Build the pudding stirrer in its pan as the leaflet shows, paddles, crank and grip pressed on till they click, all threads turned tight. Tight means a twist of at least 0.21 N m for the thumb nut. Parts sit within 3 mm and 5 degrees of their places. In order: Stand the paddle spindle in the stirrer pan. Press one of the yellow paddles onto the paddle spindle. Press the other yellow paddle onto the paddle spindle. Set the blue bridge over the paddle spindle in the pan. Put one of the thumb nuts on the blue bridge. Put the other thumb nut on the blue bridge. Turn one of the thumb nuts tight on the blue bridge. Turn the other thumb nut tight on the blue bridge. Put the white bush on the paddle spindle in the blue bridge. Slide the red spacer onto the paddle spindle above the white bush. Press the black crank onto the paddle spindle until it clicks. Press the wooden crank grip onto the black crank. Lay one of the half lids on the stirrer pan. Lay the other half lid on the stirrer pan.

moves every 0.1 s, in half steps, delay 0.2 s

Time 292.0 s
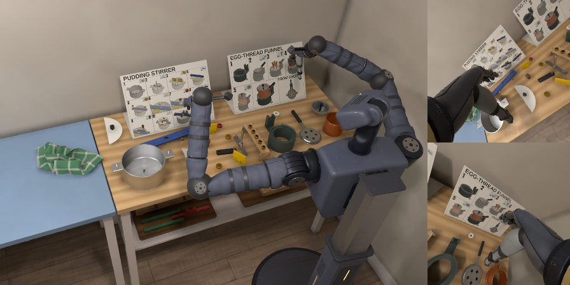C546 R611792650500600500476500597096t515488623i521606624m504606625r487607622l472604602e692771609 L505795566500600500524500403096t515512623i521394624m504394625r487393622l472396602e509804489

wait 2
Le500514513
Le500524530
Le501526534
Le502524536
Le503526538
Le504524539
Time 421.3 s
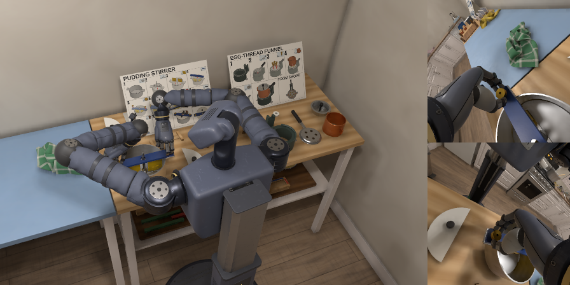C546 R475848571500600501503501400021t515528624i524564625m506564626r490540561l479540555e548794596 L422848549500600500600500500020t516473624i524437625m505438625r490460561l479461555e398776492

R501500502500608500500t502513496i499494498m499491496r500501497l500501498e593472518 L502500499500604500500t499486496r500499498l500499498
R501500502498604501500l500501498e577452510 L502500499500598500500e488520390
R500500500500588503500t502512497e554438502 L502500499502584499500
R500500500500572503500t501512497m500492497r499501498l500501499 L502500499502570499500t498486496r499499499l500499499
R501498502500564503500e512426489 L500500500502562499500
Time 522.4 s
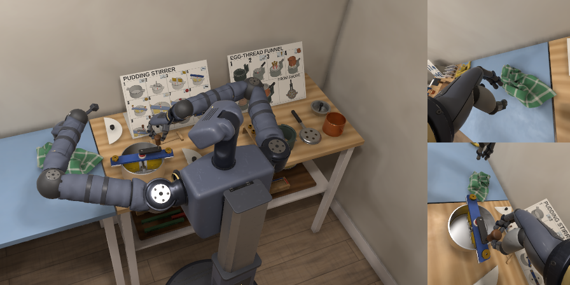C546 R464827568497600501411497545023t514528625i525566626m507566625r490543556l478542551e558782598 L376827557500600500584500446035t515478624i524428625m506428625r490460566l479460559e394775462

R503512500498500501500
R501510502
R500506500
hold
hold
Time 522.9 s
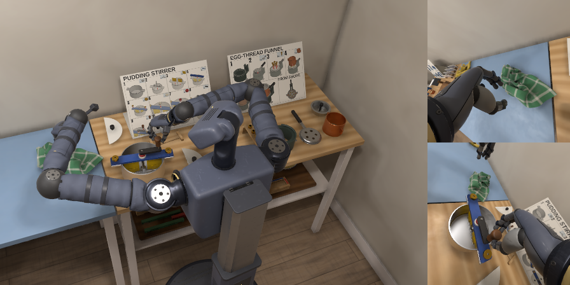C546 R464830569496600500411496545023t514528625i525566626m507566625r490543556l478542551e559784599 L376827557500600500584500446035t515478624i524428625m506428625r490460566l479460559e394775462

Rt503510497i498493498m499497499
Rt503513497i498492498m499496499l500500501
R502508499t504524492i497487496m499491497r500500501
R502516499t505534486i497481493m500486494
R500520500t505534486
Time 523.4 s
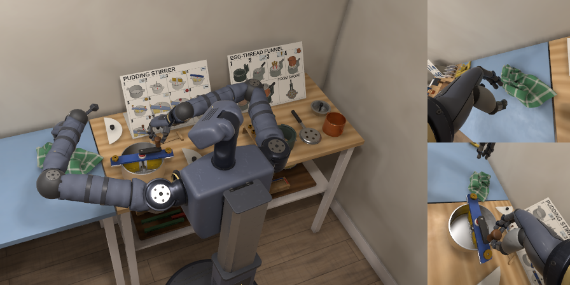C546 R464830568496600500411496545023t515528624i524566626m506566625r490543556l478542551e559784599 L376827557500600500584500446035t515478624i524428625m506428625r490460566l479460559e394775462

R500518500i497480493r500500499
R500518500t504530488i497482494m499488495l500500499
R502516499t503524492i497486496m499491497
R502520499t504525491i497485495
R500526500t505528489i497483494m500489496
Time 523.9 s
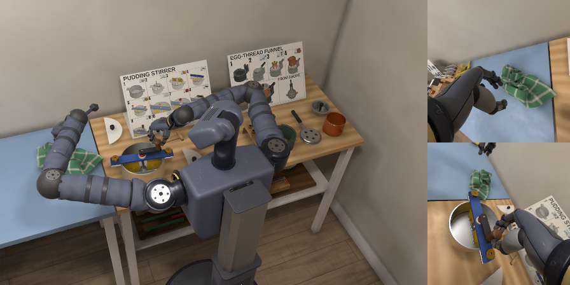C546 R464834568495600500411496545021t514529624i524566626m506565624r490543556l478542551e559787599 L376827556500600500584500446035t515478624i524428625m506428625r490460566l479460559e394775462

Rt505532487i498481493m500487495
Rt505533486m500486494
Ri497482494
hold
hold
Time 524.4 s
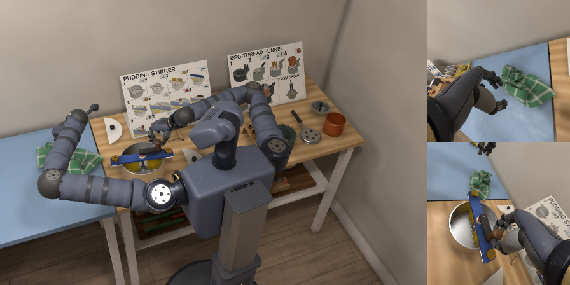C546 R465835568494600501411495545020t514530624i525565625m506565624r490543556l478542551e559788599 L377827556500600500584500446035t515478624i524428625m506428625r490460566l479460559e394775462

R500510500
R500500500
R498492501
R500486500
R502486499t504526490i498485495m500489496e503488500
Rt504527490e503490500
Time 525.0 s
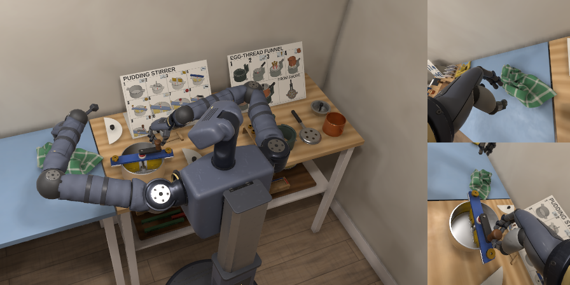C546 R464834568496600500411496544021t514530624i524566626m506565624r490543556l478542551e559787599 L376827557500600500584500446035t515478624i524428625m506428625r490460566l479460559e394775462

Rt504530488i497483494m500487495
R501496502t504533486i496481494m500485494
R501498502
R502504499
R502510496t503525491i497485495m500489495
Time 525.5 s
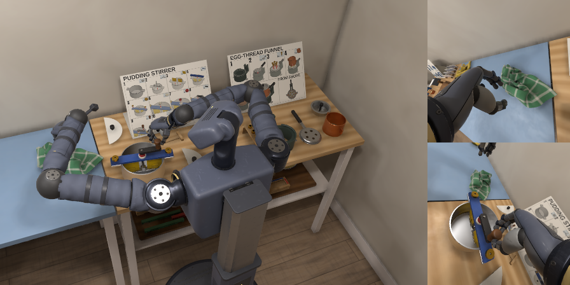C546 R464833568496600500411496544021t514530624i525566626m506566625r490543556l478542551e559786599 L376827557500600500584500446035t515478624i524428625m506428625r490460566l479460559e394775462

R502508496t501509498i499495499m500496499
Rt500499500i500501500m500501500
Rt500498500i500502500m500502500
Rt500497500i500503500m500503500
Rt500497500i500504500m500504500
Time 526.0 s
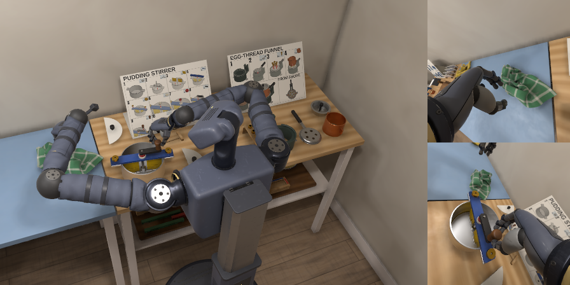C546 R465834568495600500411496545024t514528624i525568626m506567625r490543556l478542551e559787599 L376827557500600500584500446035t515478624i524428625m506428625r490460566l479460559e394775462

R500500500t501493500i500505499m500507500r500500503l501499504
Rt501495500i499503499r500499504l500499503
Rm501502500r500498507l501498506
Ri499500500m501499500r500499504l500499503
Rr499501503
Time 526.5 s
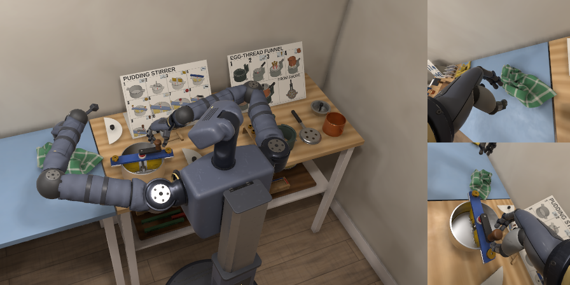C546 R464835568496600500411496545037t515521624i524573625m506574625r490542560l478540554e559787599 L376827557500600500584500446035t515478624i524428625m506428625r490460566l479460559e394775462

Rr500500502l500500502
Rr500500502
hold
Rr500499501l501500502
R500496500r500499501
R503480500r500499501
R508464501500504500500t500503500i500497500m500497500
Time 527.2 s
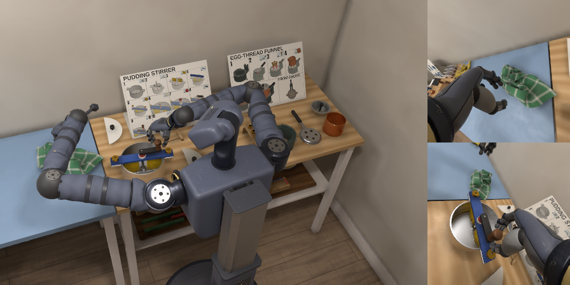C546 R464834568496600500411496545037t515521624i523573625m507573625r490541565l479539559e559787599 L376827556500600500584500446035t515478624i524428625m506428625r490460566l479460559e394775462

R532458509500512500500t501507499
R556468515499522498500t500502500r500500501e544474505
R573504521500528497500t501508498i500496499m500497499r500500499l500500499e549492506
R581542525500530497500t501516496i499492498m499492498r500500497l500500497e551516505
R581562525499532496500t500498501i500500501m500500501r500500501l500499500e555526507
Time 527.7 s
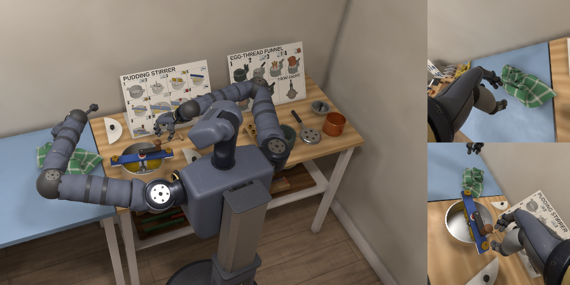C546 R475828571496600501418496557028t515526624i523569625m506570625r490540566l479539559e567782600 L376827556500600500584500446035t515478624i524428625m506428625r490460566l479460559e394775462

R578566524499532496500i500503501r500500502l500500501e550530503
R575568524499530496500r500500502e554536502
R571570522499528496500e550538500
R556576515499522498500e538544497 Le500496500
R540578510499516498500e525542497
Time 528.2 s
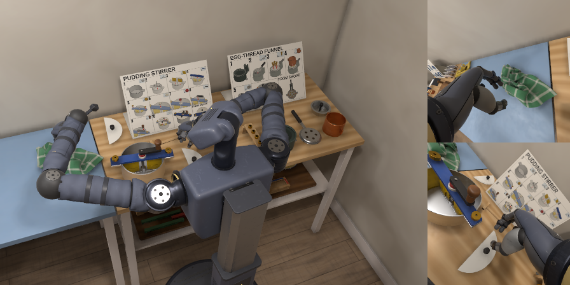C546 R497846578499600500438499579030t515525625i523569625m506569625r490540566l479539559e582791600 L376827556500600500584500446035t515478624i524428625m506428625r490460566l479460559e394775462

R522566506
R507546502502502499500
R503524500
hold
R500500500
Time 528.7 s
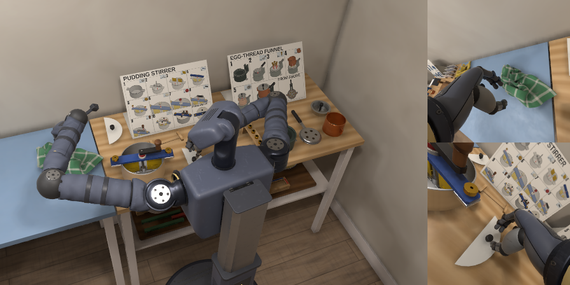C546 R503861579500600500444500583030t515524625i523570625m506569625r490540566l479539559e586800599 L376827557500600500584500446035t515478624i524428625m506428625r490460566l479460559e394775462

hold
R500504500
R500518500
R500534497
R500540497
R500536500
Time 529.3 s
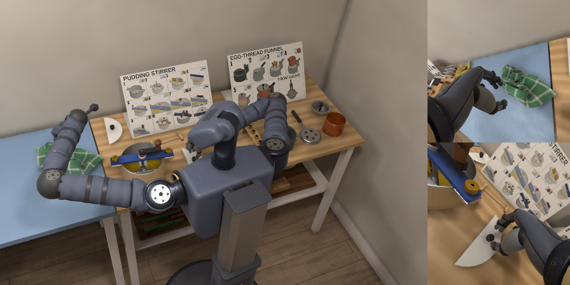C546 R503864579500600501444500583030t515524625i523570625m506569625r490540566l479539559e586803599 L376827556500600500584500446035t515478624i524428625m506428625r490460566l479460559e394775462

R500520500
R500506500
hold
Rt500506500i500496500m500495500
Ri500495500
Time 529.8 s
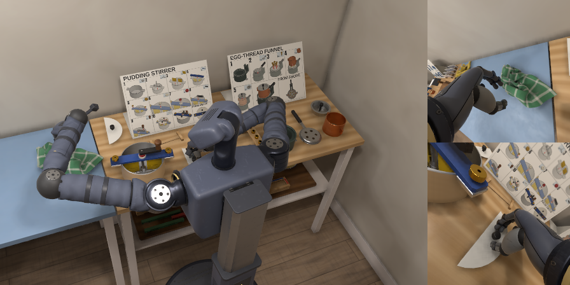C546 R503870579500600501444500583030t515524625i523570625m506569625r490540566l479539559e585806599 L376827556500600500584500446035t515478624i524428625m506428625r490460566l479460559e394775462

Rt500506500m500494500
Rt500505500i500495500m500494500
Rt500505500i500495500m500494500
Rt500501500i500495500m500497500
Rt500503499i500499500m500498499
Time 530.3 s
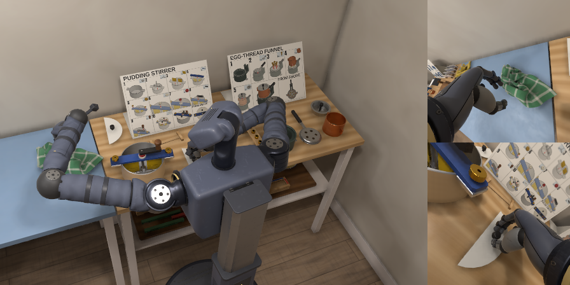C546 R503870579500600501444500583017t515531625i523563626m507562626r490540566l479539559e585806599 L376827557500600500584500446035t515478624i524428625m506428625r490460566l479460559e394775462

Rt500508497i500498499m500496498r500500499l500500499
Rt501513496i499497498m500495497r500500497l501500497
Ri499496498
Ri499495499m499494498r500500497
Rr500500497l501500498
Rl500500498
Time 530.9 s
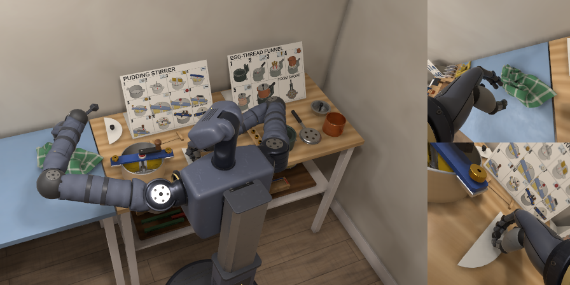C546 R503870579500600501444500583015t516532624i523562625m506561626r490540563l479539557e585806599 L376827557500600500584500446035t515478624i524428625m506428625r490460566l479460559e394775462

Rr500500497l500500498
Rt500509498i500496499m500495498r500500497l500500498
R500496500t500508498i500497499m500496498l500501498
R500480500r500501498
R500458500l500501499e501470504
R500432500r499501499l500501499e502452506
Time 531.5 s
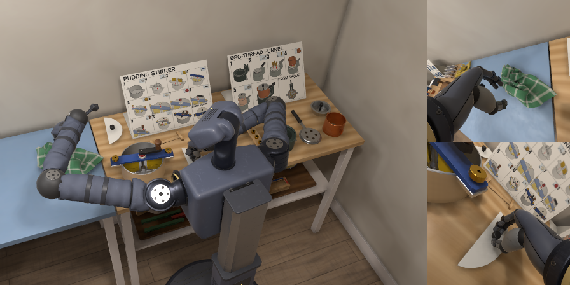C546 R503868579500600501444499583015t515532625i524562626m506561626r490540558l479540553e586805599 L376827557500600500584500446035t515478624i524428625m506428625r490460566l479460559e394775462

R500412500e504444505
R497400500t500509498i499496499r499501499
R490398500499494498500t500510497m500495498
R471404501497482500500t501511497i499495498r500501499l500501499
R449414505498470501500r500501499
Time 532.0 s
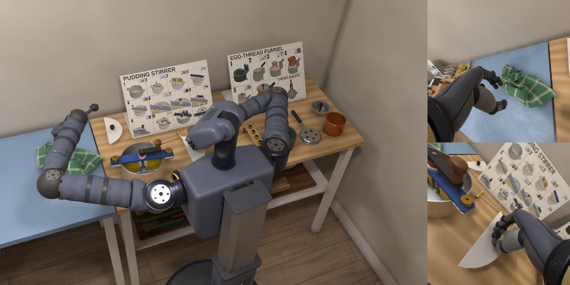C546 R502845579500600500443500582015t515532625i524562626m506561625r490541557l478541552e586790600 L376827556500600500584500446035t515478624i524428625m506428625r490460566l479460559e394775462

R428434506500458500500e473462500
R413456507498448501500r500501499e466474501
R408470506498444501500e460494503
R411476504500444503500e451504501
R417478502500444503500e450504500
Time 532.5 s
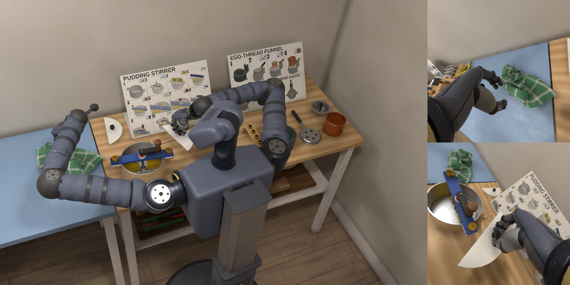C546 R482828581500600499414501552014t515532624i524562625m506561625r490543556l478542551e578782600 L376827556500600500584500446035t515478624i524428625m506428625r490460566l479460559e394775462

R420480500497442502500
R422480496497442502500
R425480493500444503500
R432482488498444501500
R435488486498444501500
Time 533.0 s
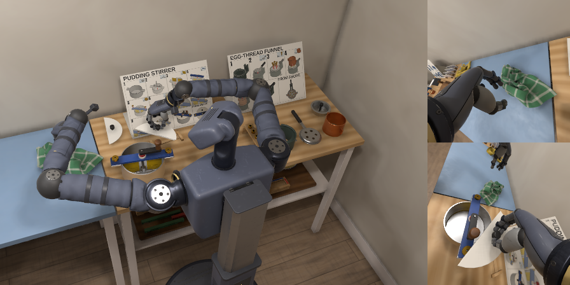C546 R459822580500600497400500500014t515532624i524562625m506561625r490543556l478542551e561784599 L376827557500600500584500446035t515478624i524428625m506428625r490460566l479460559e394775462

R442508486498448501500
R450530487498454501500
R464552492501468502500
R480564497501482502500e477536489
R494570499e495536496
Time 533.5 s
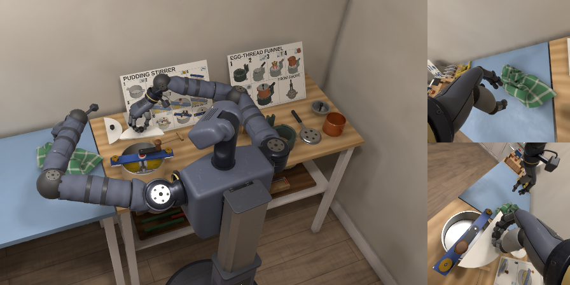C546 R444827576502600496410500456014t515532624i524562625m506561625r490543556l478542551e542793594 L376827556500600500584500446035t515478624i524428625m506428625r490460566l479460559e394775462

R500568500e504536499
R503560500e503528500
R500542500
R500524500
hold
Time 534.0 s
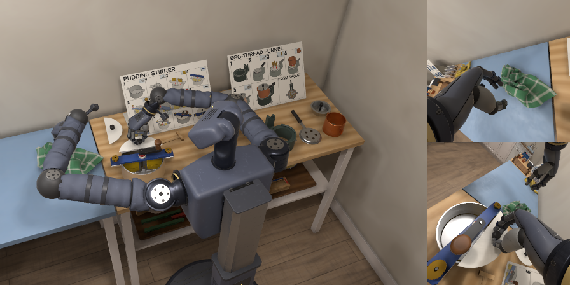C546 R443844576502600496411500454014t515532624i524562625m506561625r490543556l478542551e542801593 L376827557500600500584500446035t515478624i524428625m506428625r490460566l479460559e394775462

hold
R502498499
R502500499
R501508502
R501516502502500499500
R502514499
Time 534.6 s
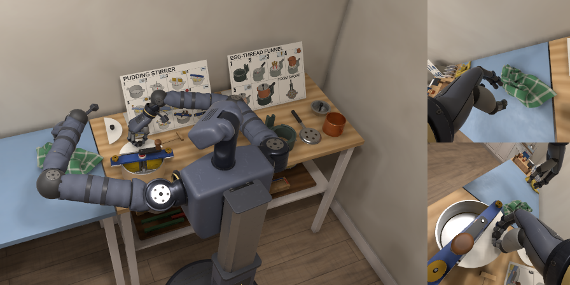C546 R444846576502600496411500454014t515532624i524562625m506561625r490543556l478542551e542802593 L376827556500600500584500446035t515478624i524428625m506428625r490460566l479460559e394775462

R502510496
R500506497500502500500
R499504498
R499506498
R498508501
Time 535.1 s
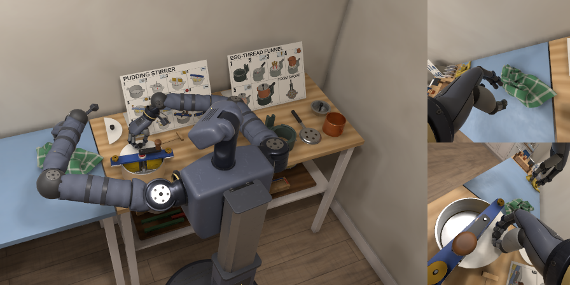C546 R444848576502600497411501455014t515532624i524562625m506561625r490543556l478542551e542803593 L376827556500600500584500446035t515478624i524428625m506428625r490460566l479460559e394775462

R498508501
hold
hold
R498498501
R498492501
R500492503496498501500
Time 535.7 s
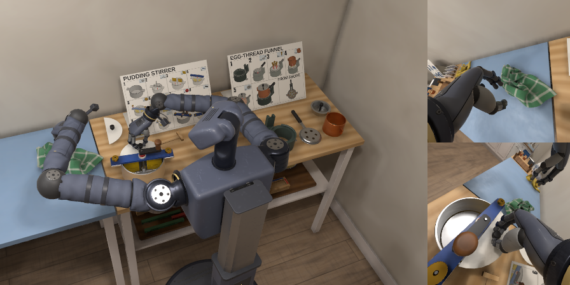C546 R444849576502600497411500455014t516532625i524562625m506560625r490543556l478542551e542803593 L376827556500600500584500446035t515478624i524428625m506428625r490460566l479460559e394775462

R500494503493498500500
R501500504492500499500
R500504503494500499500
R500508500
R502508499
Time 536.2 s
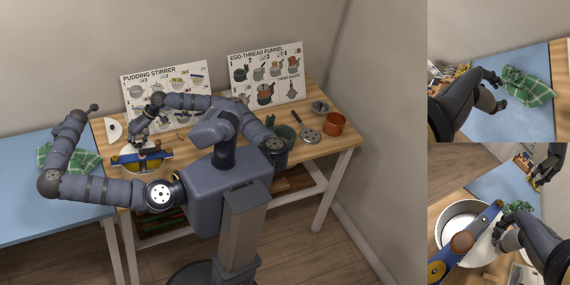C546 R443848577502600492411499454014t516532624i524562625m506561625r490543556l478542551e541805592 L376827556500600500584500446035t515478624i524428625m506428625r490460566l479460559e394775462

R502508499
R499508498
R499510498
R500514500t499511497i499494499m500496499
hold
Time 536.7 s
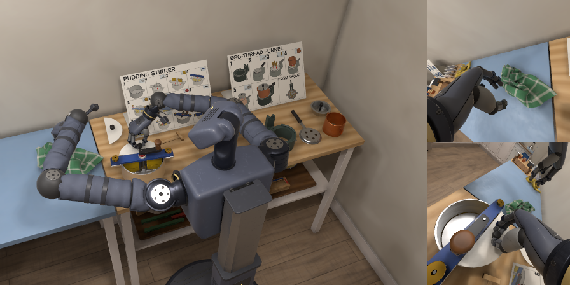C546 R443848576502600492411498454014t516532624i524562625m506560625r490543556l478542551e541805592 L376827556500600500584500446035t515478624i524428625m506428625r490460566l479460559e394775462

R500514500499500498500
hold
hold
R500502500
R500492500499498498500
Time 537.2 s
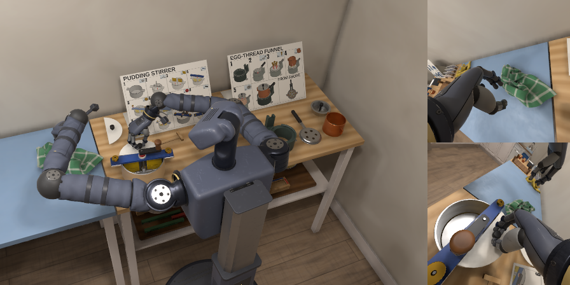C546 R443849576502600492411498454014t516532624i524562625m506560625r490543556l478542551e541805592 L376827556500600500584500446035t515478624i524428625m506428625r490460566l479460559e394775462

R503494500496498498500
R504498502495498496500
R506504501
R503506498
R499506496
